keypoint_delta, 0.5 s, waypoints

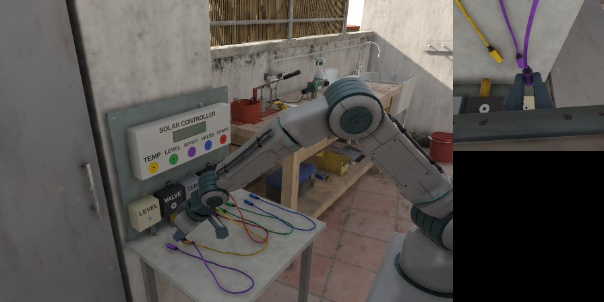R -147 552 726, -47 82 31, -54 1 -84, 12. Base. Camera 637, -1 38 92, 100 3 0

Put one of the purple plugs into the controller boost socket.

R573406589506501500515501523 B500500500
